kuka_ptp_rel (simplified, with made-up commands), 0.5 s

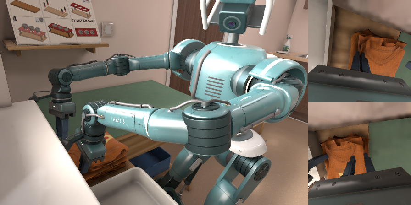R joints 79 26 -79 63 88 -79 12, 606 -138 102, 8 26 -96, 40 -89 -20, 26. L joints 88 17 -102 78 83 -64 81, 554 20 67, 22 -15 -96, 26 -94 21, 4. Torso joints 352. Base. Camera 585 549 516, -40 -83 -39, -91 41 7

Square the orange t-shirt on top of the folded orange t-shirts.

R: PTP_REL {A1 -0.44, A2 -0.53, A3 0.12, A4 -0.97, A5 -0.24, A6 0.53, A7 2.80}
L: GRIP(0.0)
